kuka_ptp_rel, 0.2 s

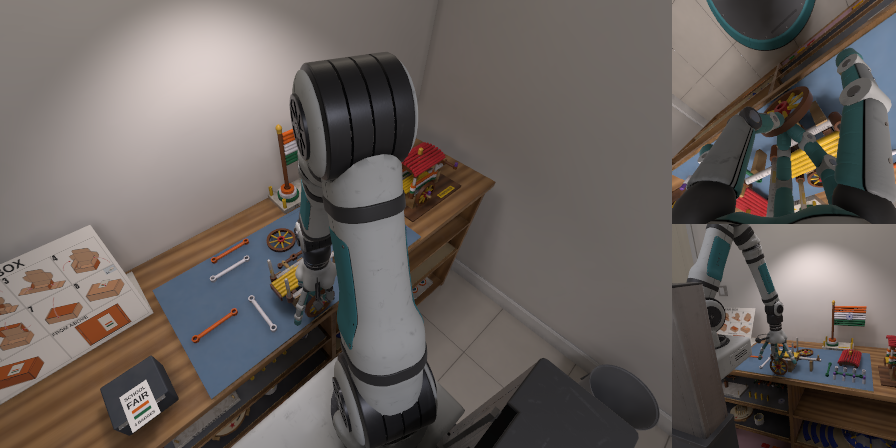R joints 21 19 140 0 21 -21, 374 -119 116, 1 0 -100, 100 0 1, 9, tips 0 -13 146, 89 -29 145, 7 9 146, -7 10 146, -100 -32 140. Torso joints 742. Base. Camera 2 135 887, 51 -43 -74, -65 -76 0

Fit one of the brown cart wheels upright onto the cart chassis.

PTP_REL {A1 -0.19, A2 0.24, A3 -0.52, A4 0.44, A5 -0.04, A6 -0.22}
GRIP(0.0)
